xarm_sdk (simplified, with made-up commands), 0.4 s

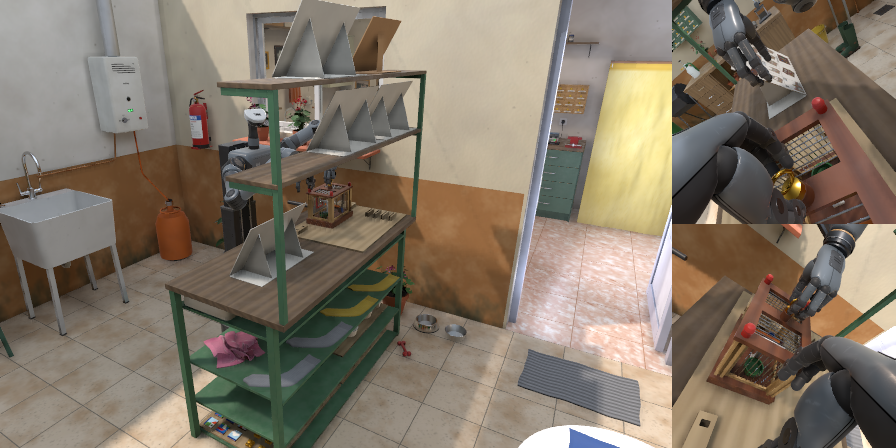R 467 -79 1174, -1 0 -100, 21 98 -1, 70, tips 16 3 124, 28 90 125, 6 90 125, -13 40 66. L 472 170 1155, -1 1 -100, -19 98 1, 34, tips 17 -22 124, 26 -72 125, 6 -72 124, -13 -40 67. Base. Camera 1816 -1953 1857, -49 80 -36, 85 52 0
right.set_servo_cartesian([467.2, -79.3, 1174.0, -179.7, -0.3, 168.1])
right.set_gripper_position(621)
right.move_thumb(16.4, 3.3, 123.8)
right.move_index(27.5, 90.0, 125.2)
right.move_middle(5.6, 89.7, 125.0)
right.move_ring(-13.1, 39.9, 66.4)
left.set_servo_cartesian([471.7, 170.1, 1155.1, 179.3, -0.4, -168.8])
left.set_gripper_position(300)
left.move_thumb(17.1, -21.6, 123.7)
left.move_index(25.8, -72.0, 124.7)
left.move_middle(5.6, -71.9, 124.3)
left.move_ring(-13.1, -39.9, 66.9)
base.move(0.0, 0.0, 0.0)

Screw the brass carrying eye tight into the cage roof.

right.set_servo_cartesian([467.0, -80.0, 1174.0, -179.7, -0.2, 168.1])
right.move_thumb(16.5, 3.4, 123.9)
right.move_index(27.3, 90.3, 125.1)
right.move_middle(5.6, 89.9, 125.0)
right.move_ring(-13.5, 40.2, 65.8)
left.set_servo_cartesian([475.1, 170.2, 1163.1, 180.0, -0.1, -152.3])
left.set_gripper_position(208)
left.move_thumb(17.1, -25.1, 123.7)
left.move_index(25.8, -67.7, 124.7)
left.move_middle(5.6, -68.5, 124.3)
left.move_ring(-13.3, -39.9, 66.2)
base.move(0.0, -0.1, 0.0)
